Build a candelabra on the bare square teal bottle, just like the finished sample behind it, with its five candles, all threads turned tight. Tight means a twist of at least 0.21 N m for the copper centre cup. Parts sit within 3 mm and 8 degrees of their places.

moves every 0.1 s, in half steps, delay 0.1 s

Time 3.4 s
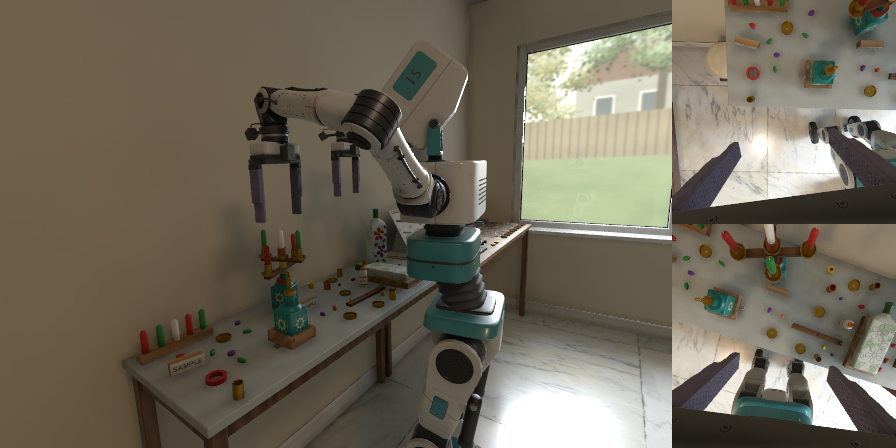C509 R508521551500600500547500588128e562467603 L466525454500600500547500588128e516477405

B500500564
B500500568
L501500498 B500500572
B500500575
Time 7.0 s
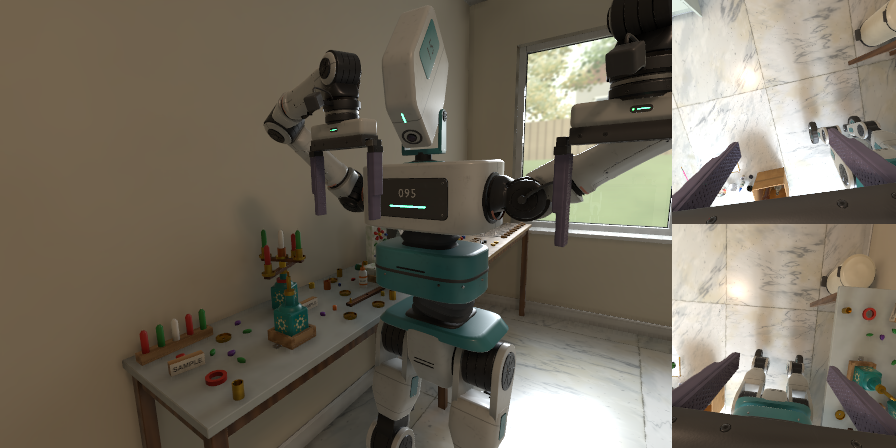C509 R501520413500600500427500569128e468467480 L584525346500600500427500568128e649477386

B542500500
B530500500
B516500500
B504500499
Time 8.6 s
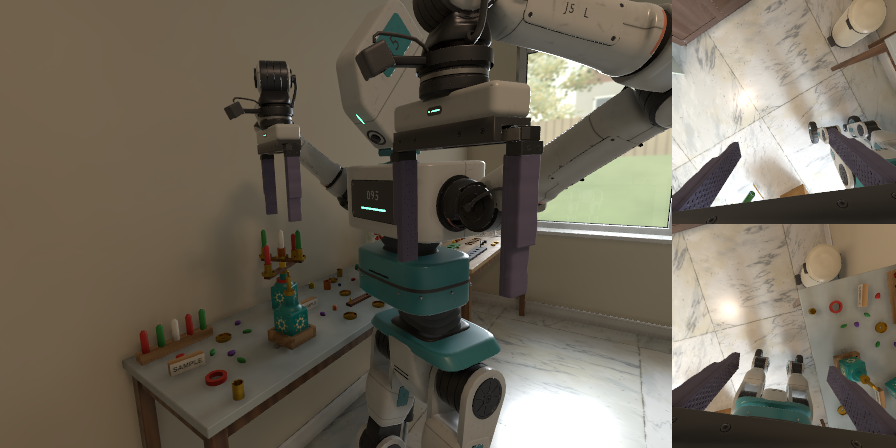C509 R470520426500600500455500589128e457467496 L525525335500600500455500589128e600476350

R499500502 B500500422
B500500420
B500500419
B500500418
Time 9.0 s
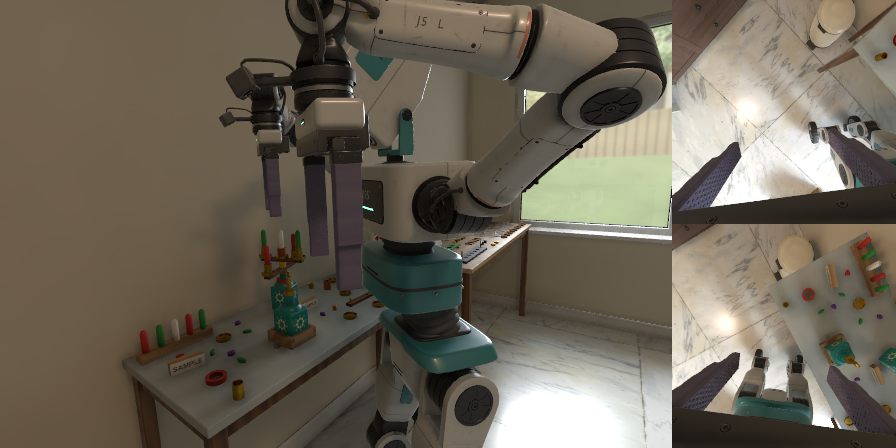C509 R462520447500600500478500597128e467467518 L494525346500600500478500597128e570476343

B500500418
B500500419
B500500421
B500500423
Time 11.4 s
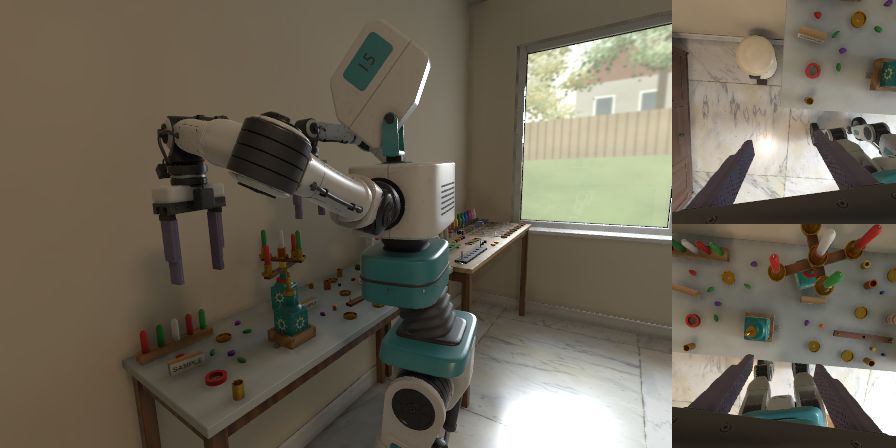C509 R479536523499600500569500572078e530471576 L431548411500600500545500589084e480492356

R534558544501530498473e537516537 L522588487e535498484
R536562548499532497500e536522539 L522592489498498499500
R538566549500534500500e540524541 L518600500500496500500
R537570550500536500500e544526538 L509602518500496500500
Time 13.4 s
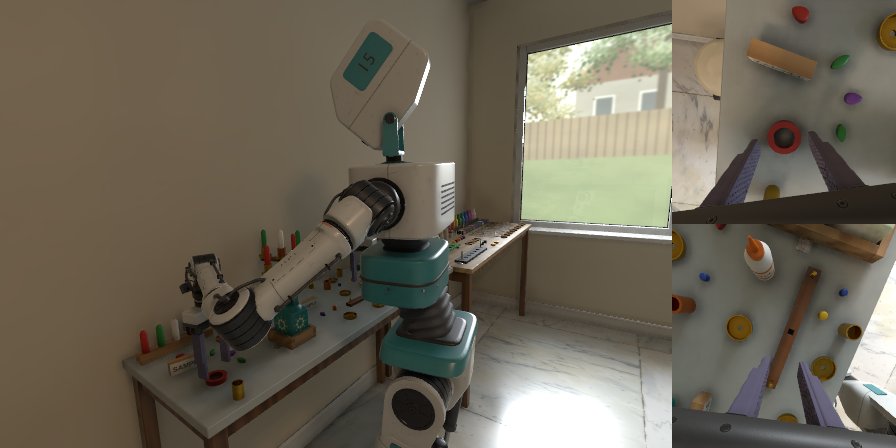C509 R520611579500600500586500449040e584516604 L417620453500600500539500592070e456559389

R527548536501524498500 L500500500
R518532522503516499500
R510518512502508501500
R504508506500504500500
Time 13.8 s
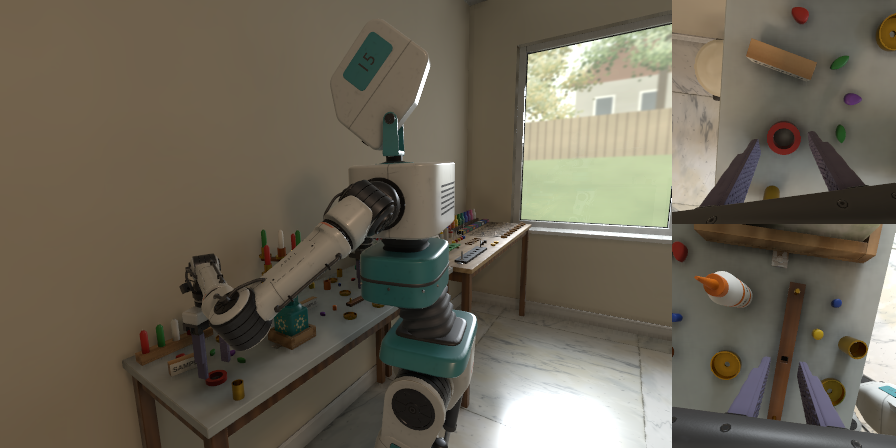C509 R525620585500600500576500435040e589518603 L417621453500600500539500592070e456559389

R501502503500502500500
hold
hold
R501518498 L501520498
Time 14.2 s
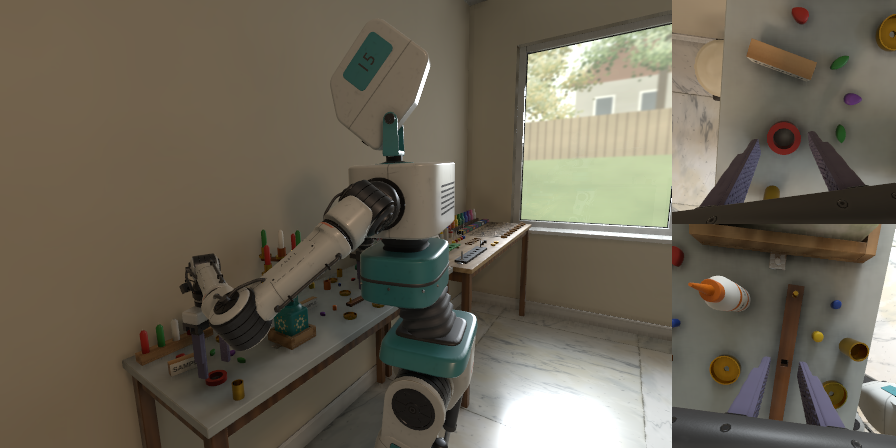C509 R525621586500600500575500434040e590519603 L417621453500600500539500592070e456559389

R501536498e488514501 L499538497
R501532498e490516502 L500534500
R500518500e496510500 L500520500
hold
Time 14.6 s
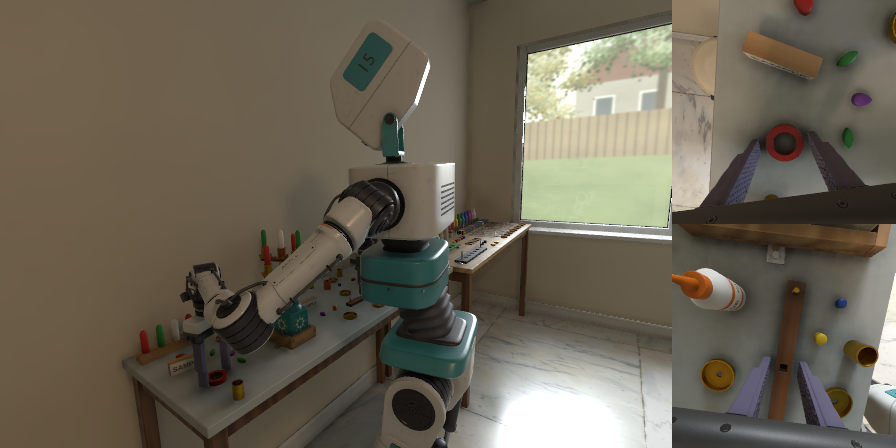C509 R525627586500600500575500434040e588521603 L417627452500600500539500592070e457561389

R500502500
hold
R500500500500500500460 L500500500500500500460
R500500500 L500502500500500500460
L500502500500500500460
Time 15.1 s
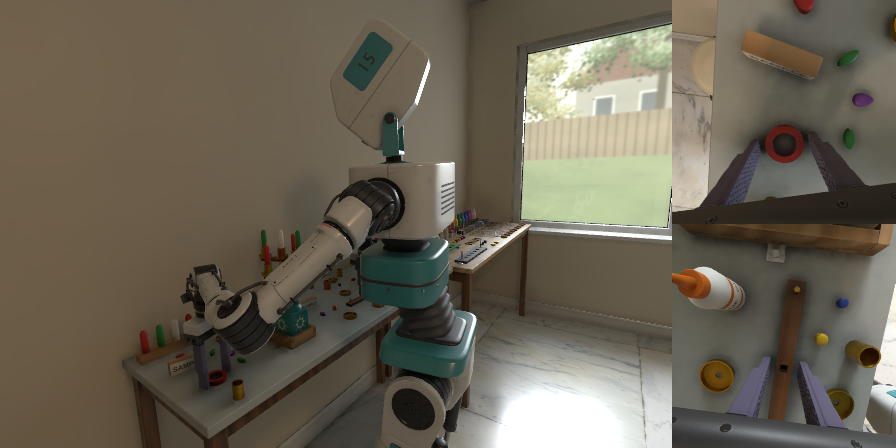C509 R525627586500600500575500434040e588521603 L417627452500600500539500592070e457561389

L500500500500500500460
L500500500500500500490
L500500500500500500490
L500500500500500500490
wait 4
R500486500 L500484500
R498472499 L501468503
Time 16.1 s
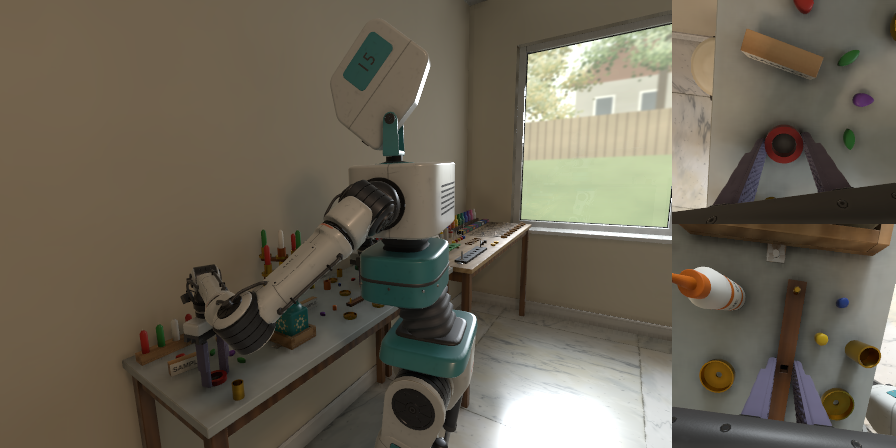C509 R525627586500600500575500434023e588521603 L417627452500600500539500592053e458561389

R488466487 L507458513
R478464473 L514452521
R463454459 L519438532
R453442447 L524424541501502498500
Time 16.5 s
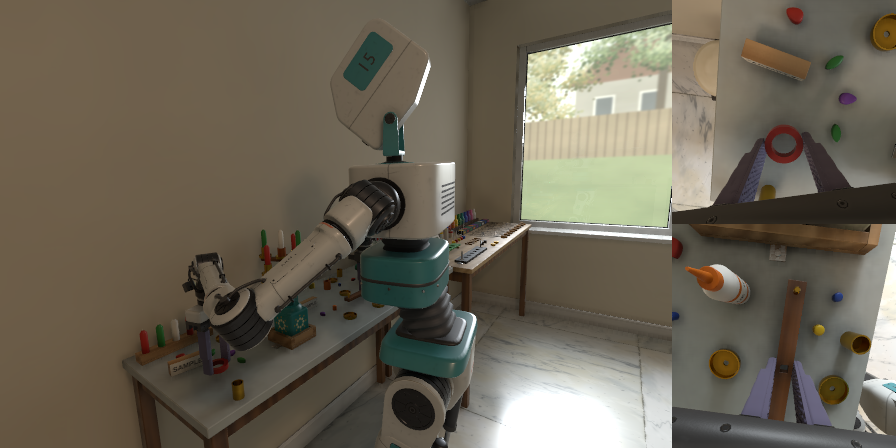C509 R523620583500600500575500434023e588520603 L418619455499600500539500592053e456559390

R448436440 L529418549e466468532
R447436437498498499500 L534418553e455446531
R445436436 L535420554e456438534
R444436433 L537422555501502498500e459438540
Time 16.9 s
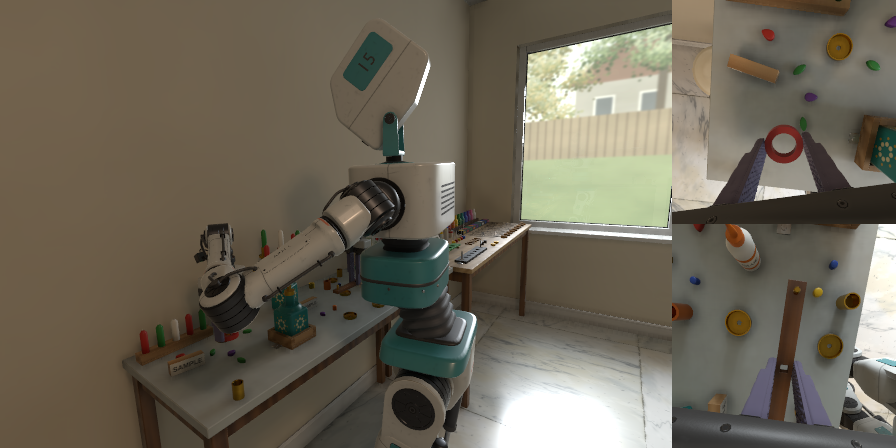C509 R512607570500600500576500435023e575518605 L424601465499600500540500592053e449552397

R445438436e415468495 L540424558e462434544
R449442441499498502500 L542428562e466430550
R459454452 L543432565500502500500e471428557
R473470466 L547436567e476422564
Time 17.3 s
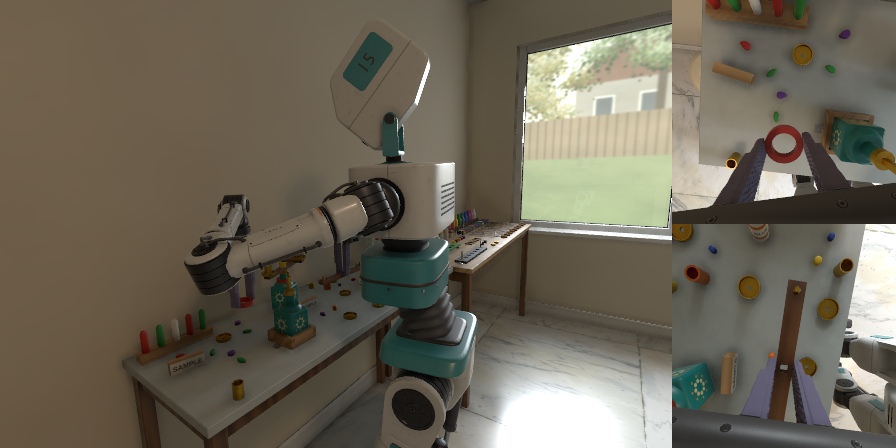C509 R500593556500600500576500435023e557511604 L433585478500600500540500591053e440538406

R483482480 L550442570501502498500e483422568
R491490491500500500500 L550448573e491418567
Re495500497 L552456574e499424569
L550466570e506450572
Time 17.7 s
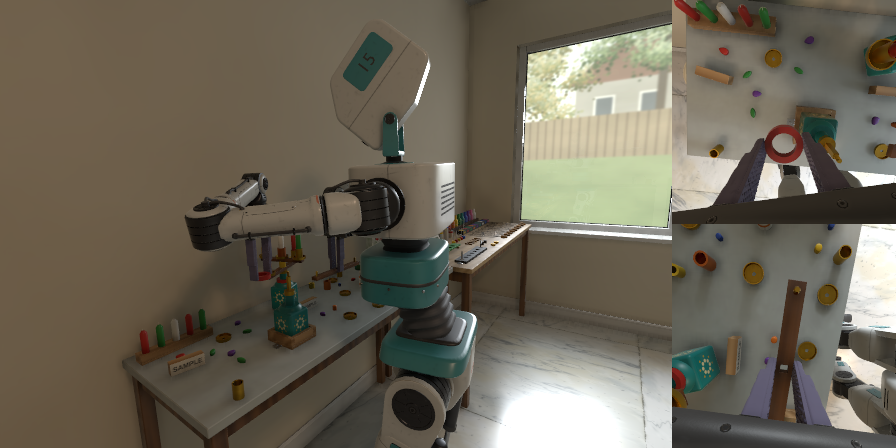C509 R496588551500600500576500435023e550509602 L443572494500600499542501591053e436520421

R500500500 L541478557e508478560
L529490540e507490539
L518498522
L508498511500502500500
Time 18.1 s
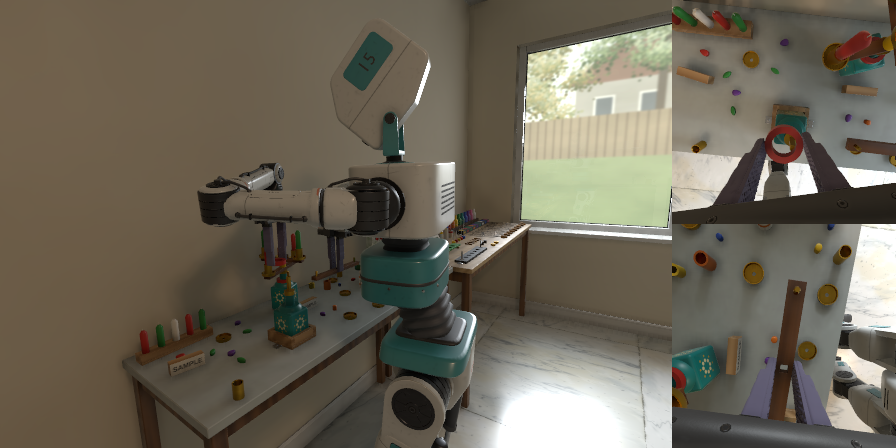C509 R496588551500600500576500435023e550509602 L452567506500600500542500591053e437513434

L502498505
L501500503
hold
hold
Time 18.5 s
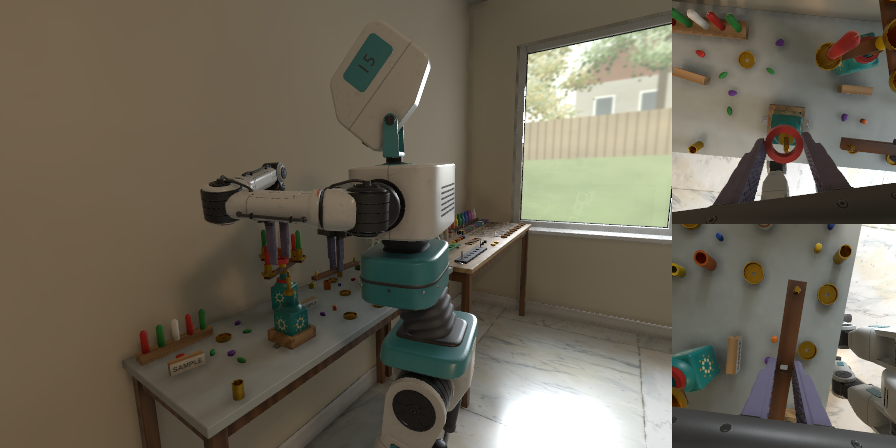C509 R496588551500600500576500436023e550509602 L453566508500600500542500591053e438513436

L524516488
L543536477
L531552482
L510562494
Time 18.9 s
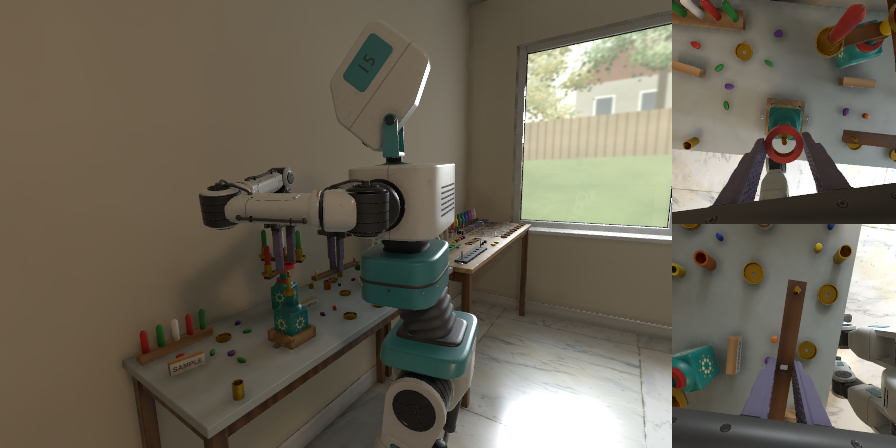C509 R496588551500600500576500436023e550509602 L459571505499600500543500590053e437515435

L500566500
L500564500
L500546500
L500526500
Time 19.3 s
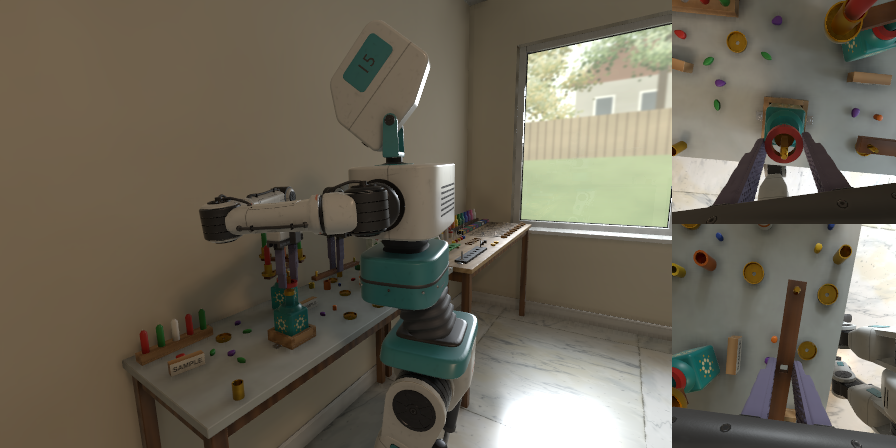C509 R496588551500600500576500435023e550509602 L459585505500600499543501590053e437522434

L500518500
L500518500
L500512500
hold
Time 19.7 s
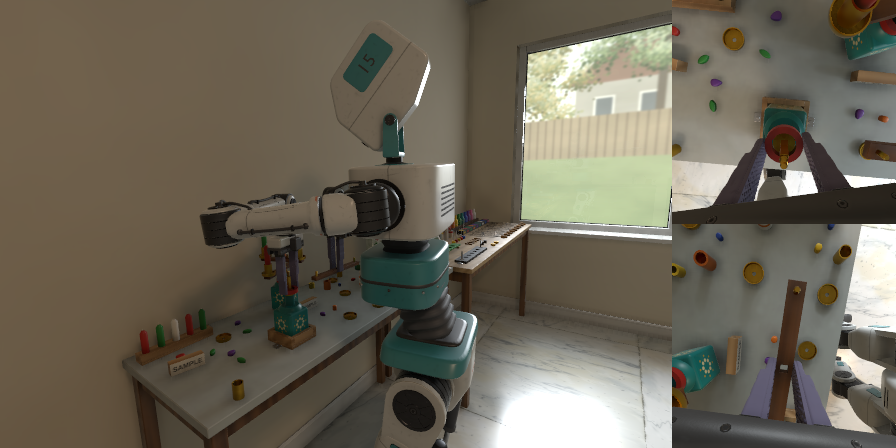C509 R496588551500600500576500435023e550509602 L459590505500600500543500590053e437525433

hold
hold
L500516500
L500532500
L500538500
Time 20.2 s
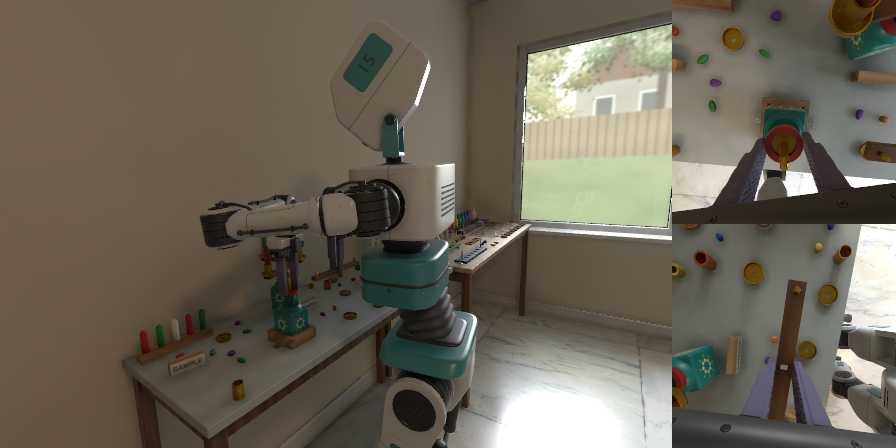C509 R496588551500600500576500436023e550509602 L459591505500600500543500591053e437526433

L500536500
L500528500e501504498
L500518500e501502498
hold
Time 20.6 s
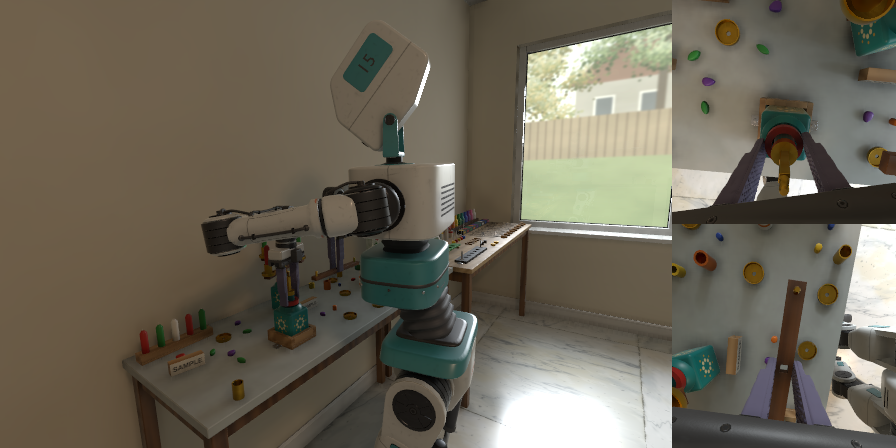C509 R496588551500600500576500436023e550509602 L459599505500600499543501590053e438529433

hold
hold
L500502500500500500514
hold
hold
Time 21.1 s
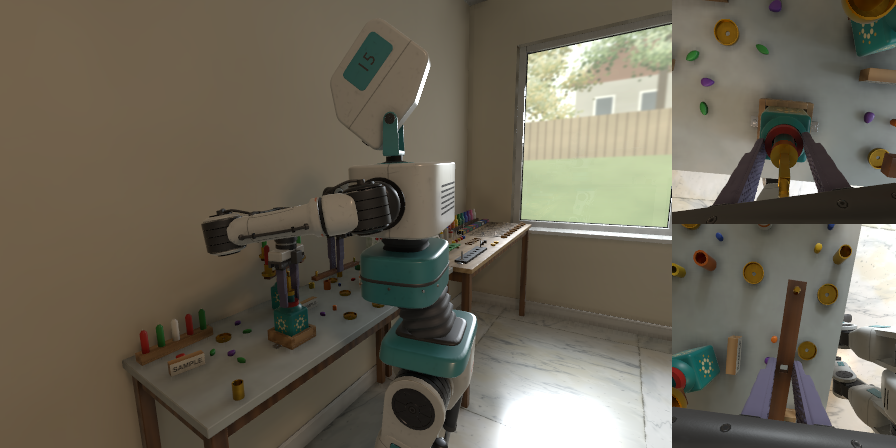C509 R496588551500600500576500436023e550508602 L459599505500600500543500591053e438529433

hold
hold
hold
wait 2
L500476500
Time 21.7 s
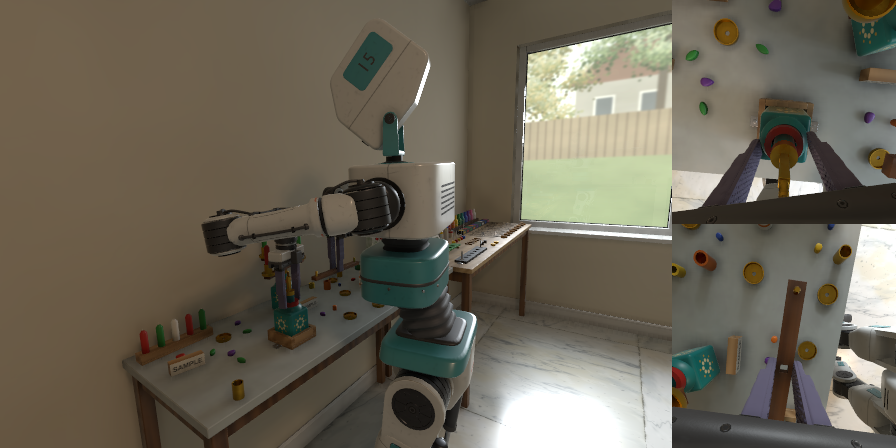C509 R496588551500600500576500436023e550508602 L459600505500600500543500591067e438530433

L500454500
L500446500
L498452499
L489472499
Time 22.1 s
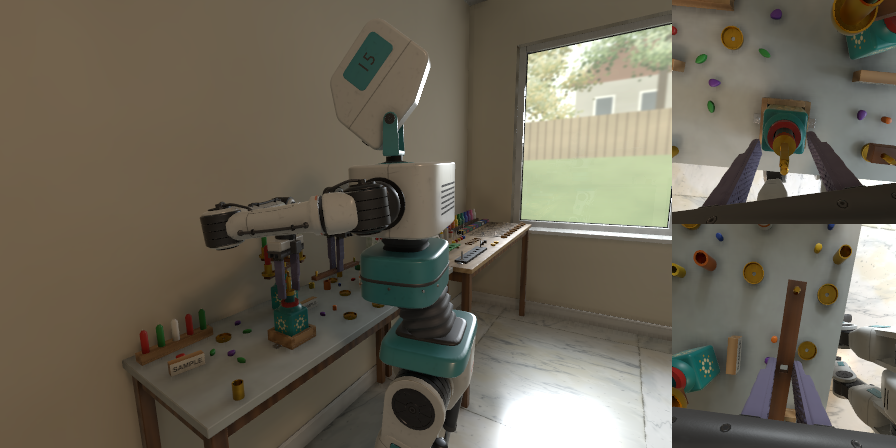C509 R496588551500600500576500435023e550508602 L459590505500600500543500590067e437526433

R498496499 L477496497500498500500
R494480490 L455512495
R486462479 L438522489500496500500
R474446467 L422532481500496500500
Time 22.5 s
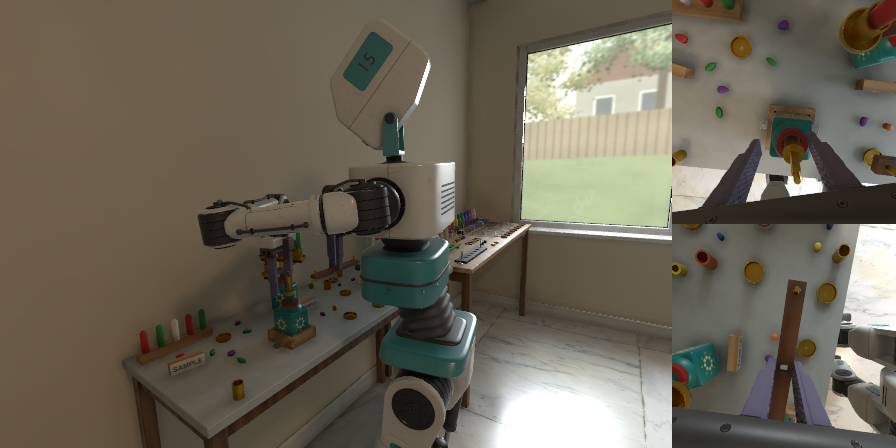C509 R495585549500600500576500435023e549508602 L452590504500600500541500591067e437525431

R463438454500498500500 L413536473500496500500
R453438447 L410536465500496500500e498506461
R445444441 L414536458500496500500e499504459
R439452435 L416534453502494501500
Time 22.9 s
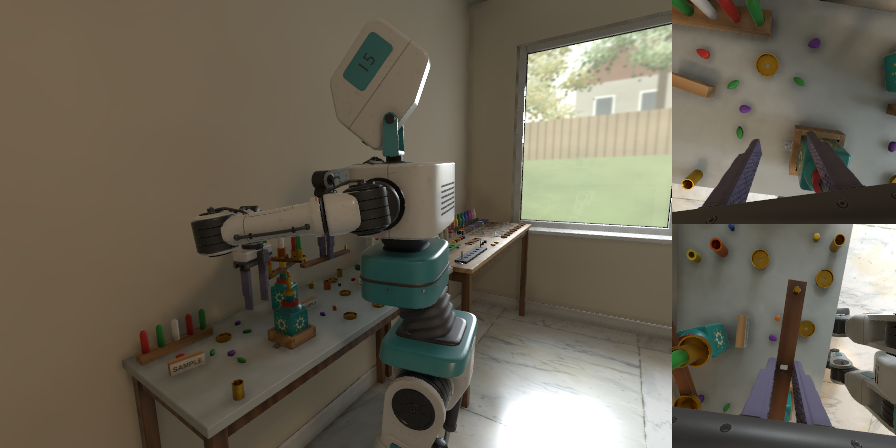C509 R487572539500600500577500436023e538501596 L433597497501600500539500592067e437527424

R435462433 L419534448501494503500
R431474433 L421532444499496502500
R428484434499498502500 L424532441500496500500
R427494436e438492437 L432530436500496500500
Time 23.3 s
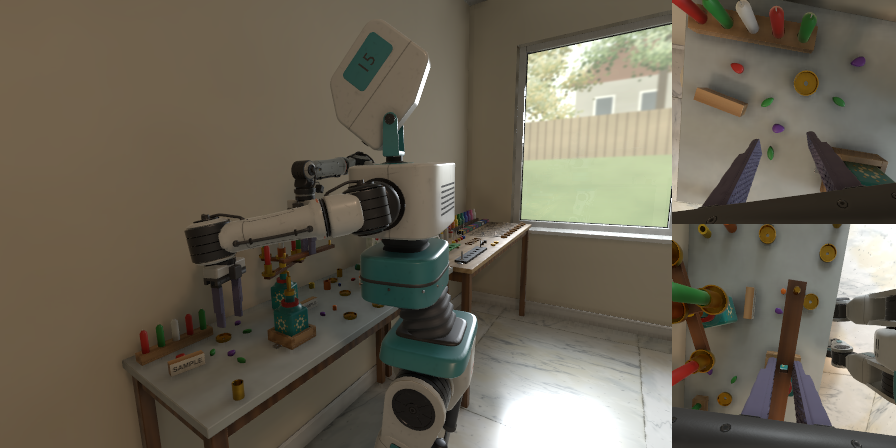C509 R472565524501600500577500436023e521496584 L416605485500600500535500594067e437529415

R431502442 L438526437501496503500
R446506457 L455520448499496502500
R463508472 L472514463
R479506485 L484506478
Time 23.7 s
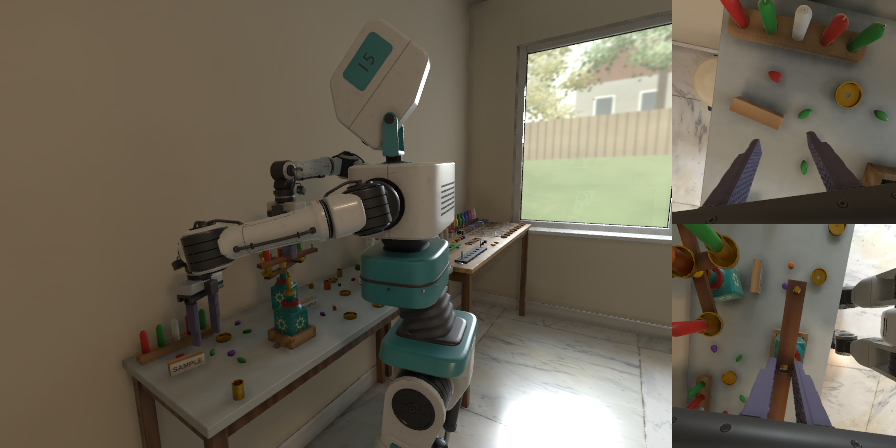C509 R459565512500600500577500437023e509496570 L404610472501600500532500595067e438531407

R490504493 L492502489
R495502497 L496500495
L498500499500498500500
hold
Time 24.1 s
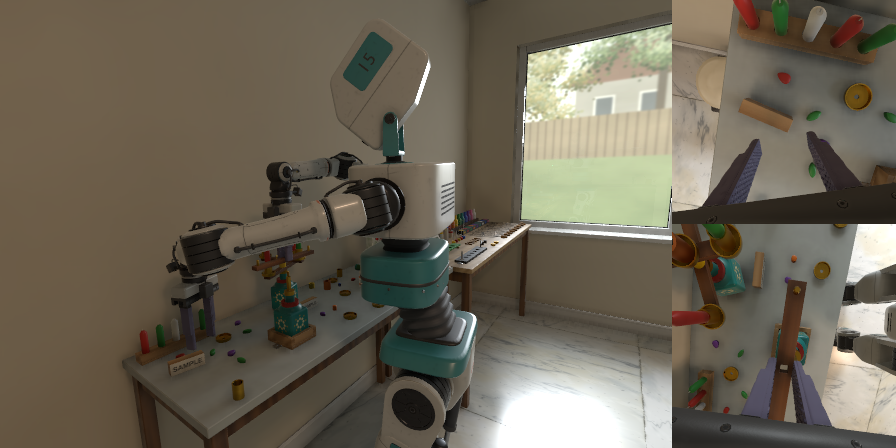C509 R457566511500600500577500437023e507496567 L402611470500600500532500595067e439532406

hold
R509512478500498500500
R516526459
R514528469
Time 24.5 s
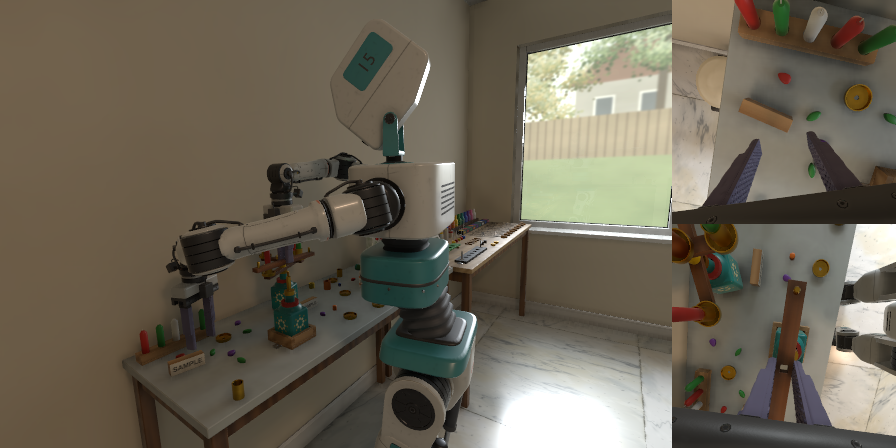C509 R458568508500600500578500437023e506497567 L402611470500600500532500595067e439532406

R505520489
R500518500
R500518500
R500518500
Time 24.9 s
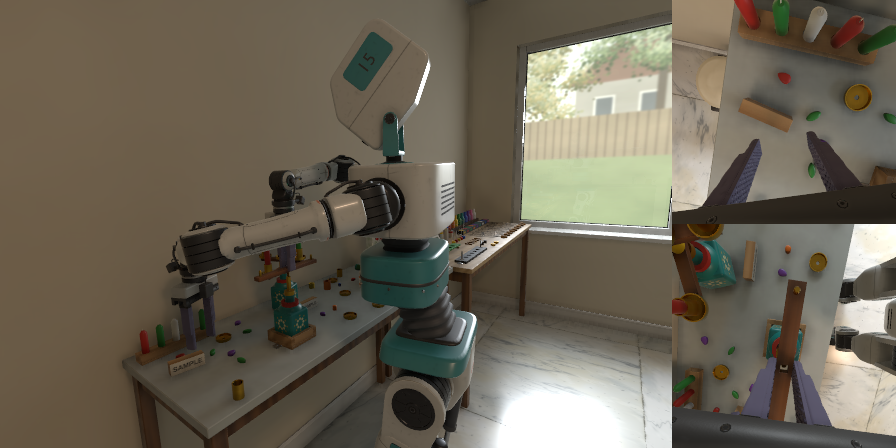C509 R459573505500600500578500437023e505499565 L402611470500600500532500595067e439532406

R500518500
R500516500
R500514500
R500510500
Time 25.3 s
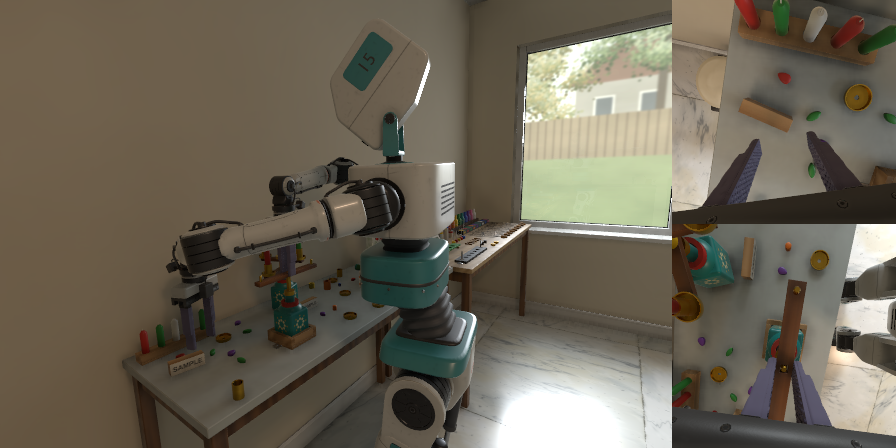C509 R459576505500600500578500437023e504501565 L402611470500600500532500595067e439532406

R500508500
hold
hold
hold
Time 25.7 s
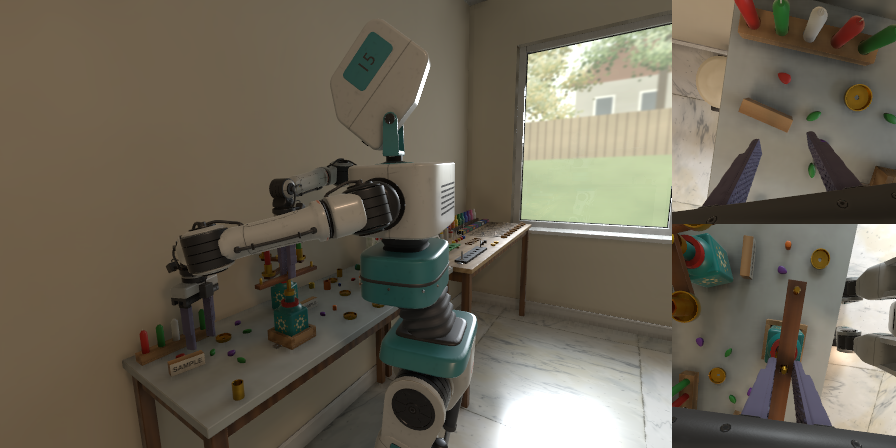C509 R459578505500600500578500437023e504502565 L402611470500600500532500595067e439532406

R500516500
R500532500
R500540500
R500538500
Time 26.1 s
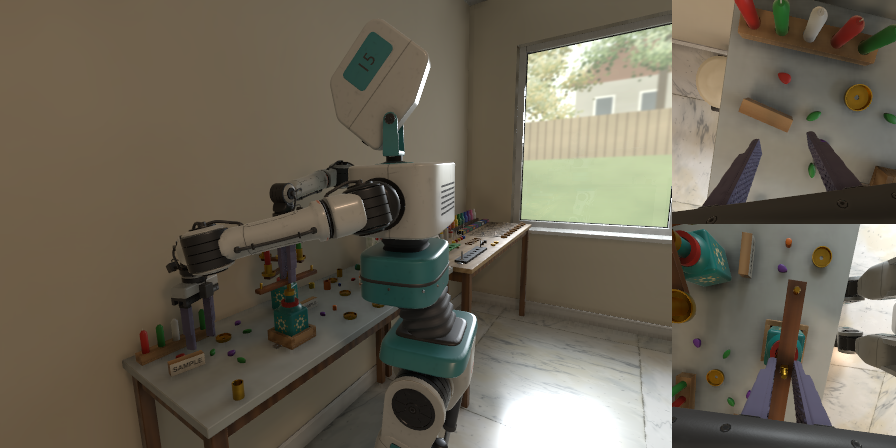C509 R459582505500600500578500437023e503504565 L402611470500600500532500595067e439532406

R500528500
R500516500
hold
R500502500
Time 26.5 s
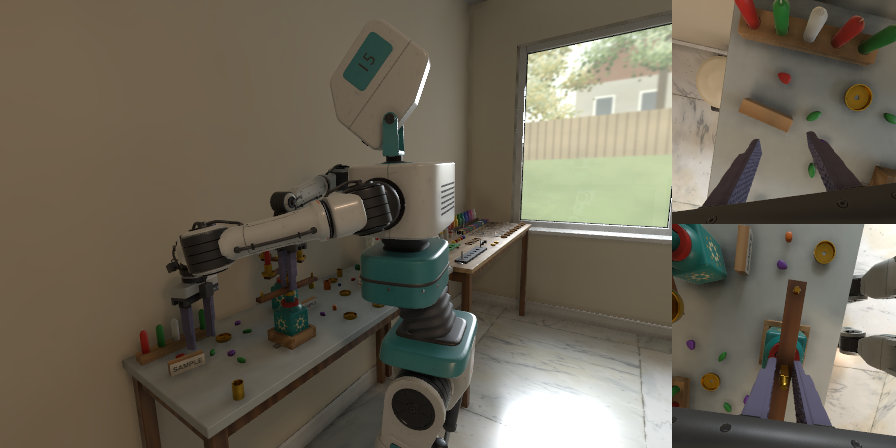C509 R459588505500600500578500437023e503507565 L402611470500600500532500595067e439532406

hold
hold
R500502500500500500514
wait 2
R500500500
hold
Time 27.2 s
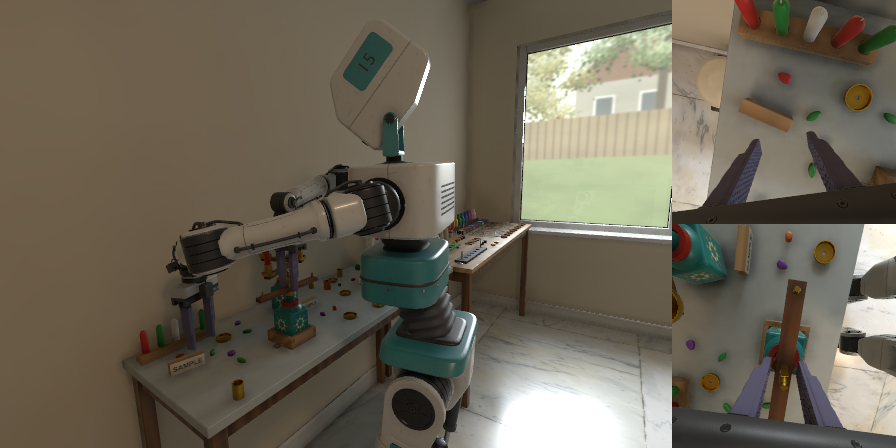C509 R459588505500600500578500437037e503507565 L402611470500600500532500595067e439532406

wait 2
R499486502 L502502519e496494516
R503472504500498500505 L501504541500498500500
R517476515501496498500 L503506564
R530486529501494498500 L504512576500496500500
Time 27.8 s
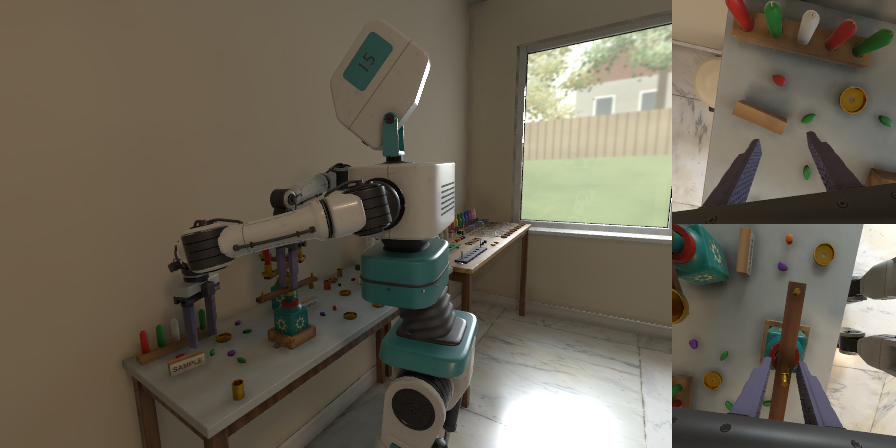C509 R459585505500600500578500438037e503505565 L403611474500600500531500595067e438531410

R546490550503488499500 L506518586
R558488568504484497500e550484561 L505522588501496503500
R564488582504482497500e562482568 L506524586501496503500
R562488590504482497500 L506526577502496501500
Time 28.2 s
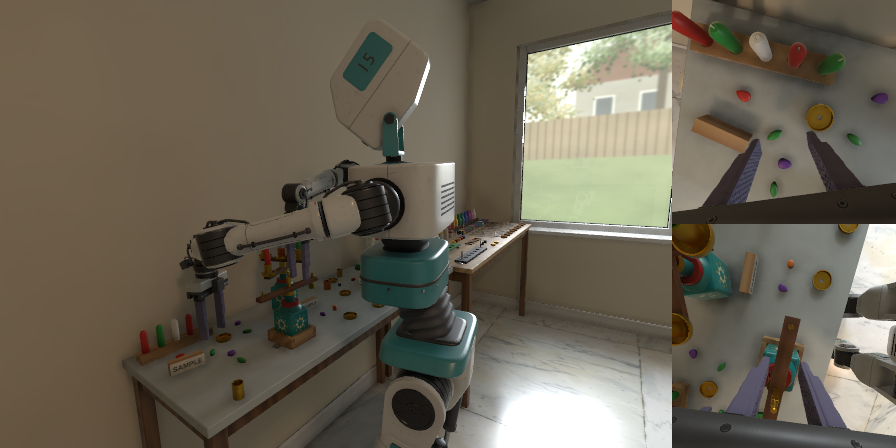C509 R469582516500600502583501445042e511503575 L403615492500600500528500596067e438534427

R557490594505482496500 L504524558
R553492599505480496500 L502518539499498502500
R545496601505480496500 L500510522
R539500605505482496500 L501504512
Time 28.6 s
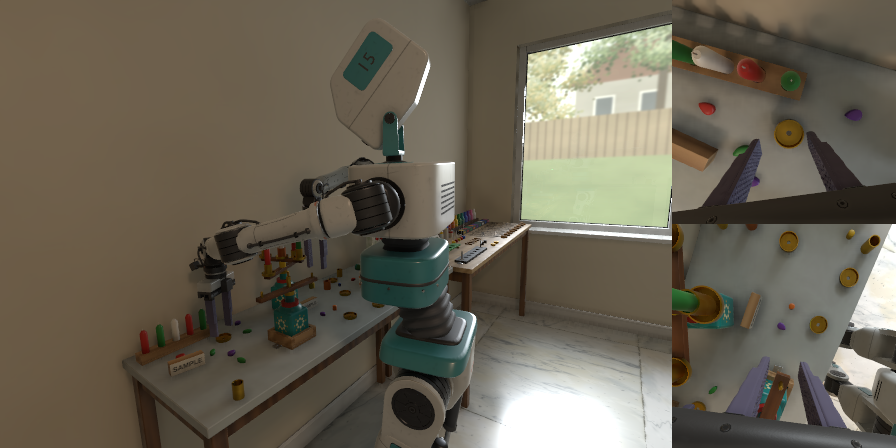C509 R481579537501600505590501457042e528501591 L404620506500600499526500596067e442537443

R531502608506482496500e579506538 L500502504502500501500
R522506607505480498500e573506528
R513510607505480498500e563508521
R505514610505482498500
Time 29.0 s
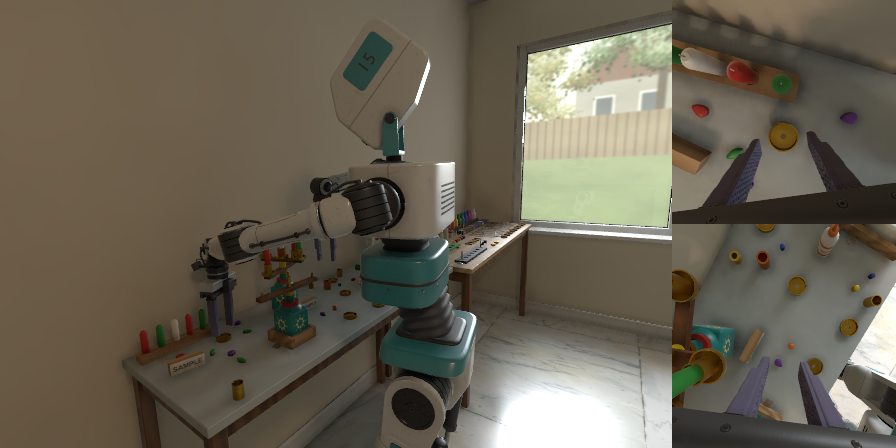C509 R488580560502600508596500471042e546503600 L404621507500600500526500597067e442537444

R496520610507482499500
R488526608507480499500
R477532603505480498500
R470538599505480498500
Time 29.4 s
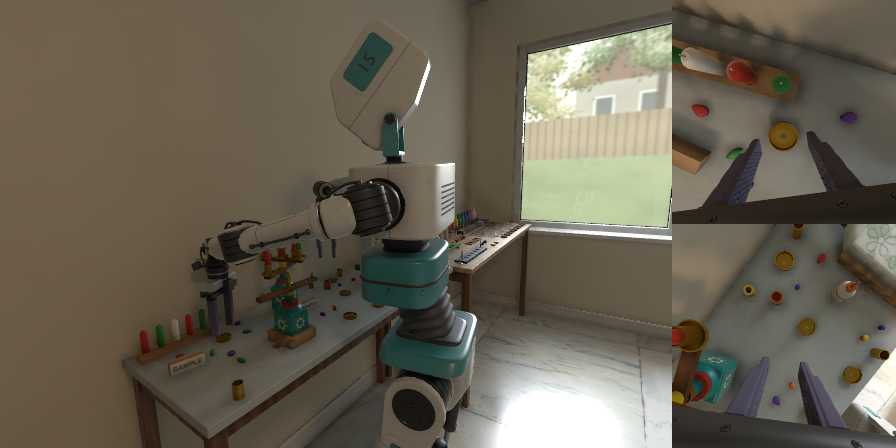C509 R487584584501599512599500485042e555507603 L404620507500600500526500597067e442538444

R461544595507480499500
R455550589506482501500
R450558580506482501500
R448566570506480501500
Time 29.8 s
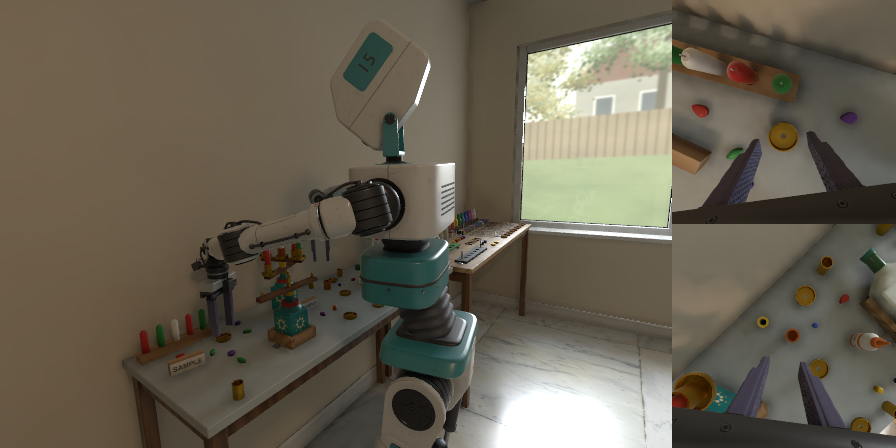C509 R479594605501599515600499499042e551512603 L404620507500600500526500597067e442538444

R450574558507480504500e451528486
R456578547507482504500e455534484
R470568528505486503500
R481552511504490502500
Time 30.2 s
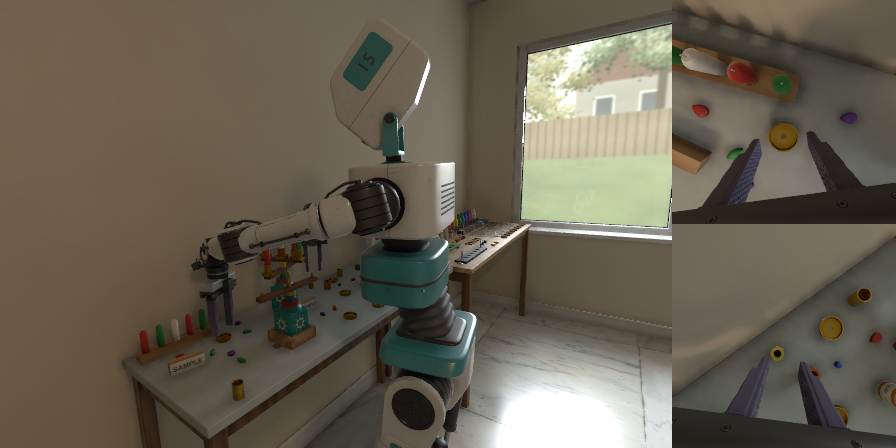C509 R469609619498598519599499513042e541519600 L404620507500600500526500597067e442537444

R489532503501492503500
R496518500501496503500
hold
R499502497
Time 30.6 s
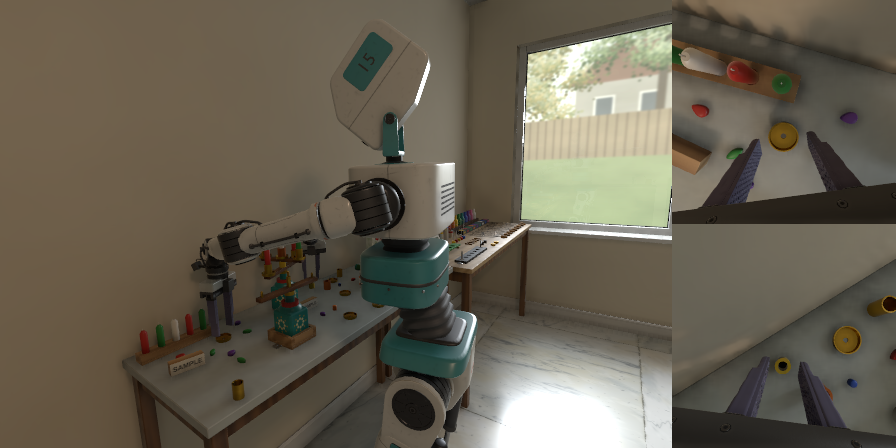C509 R467617621496598520598500519042e538523598 L404620507500600500526500597067e442537444

hold
hold
R500530500 L498520499
R500554500 L496540498
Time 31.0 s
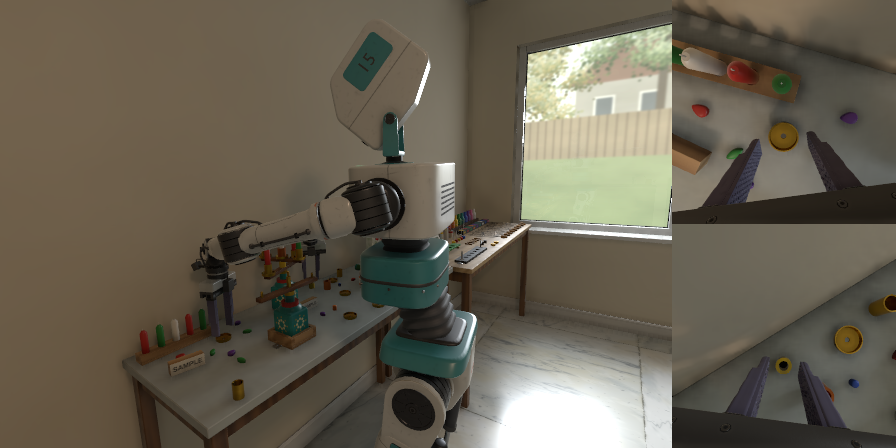C509 R466618620495598520598501519042e538523598 L404621507500600500526500597067e442537444

R498546499 L498536499
R498522499 L499518502
L500508500
hold
